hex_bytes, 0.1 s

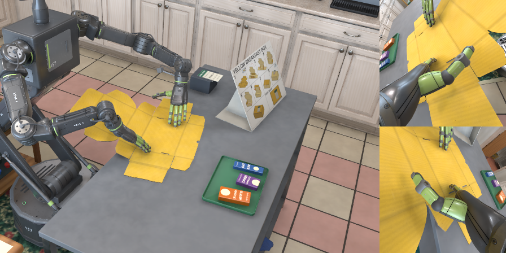R -180 1116 1363, -17 98 -9, 92 19 35, 91, tips 116 43 47, 27 144 96, 9 154 101, -17 144 98, -38 123 85. L 22 1116 1679, 2 98 22, 9 -22 97, 92, tips 116 -43 47, 27 -143 97, -1 -158 96, -17 -145 97, -38 -123 85. Base. Camera 1946, 5 58 81, 100 -8 0

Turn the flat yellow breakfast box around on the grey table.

7AC8477EC7FD7E478537D8008008008008008007E87EF80E8008008008008008008D0839811806826790321800800800800800800816809805800800800800800800800800800
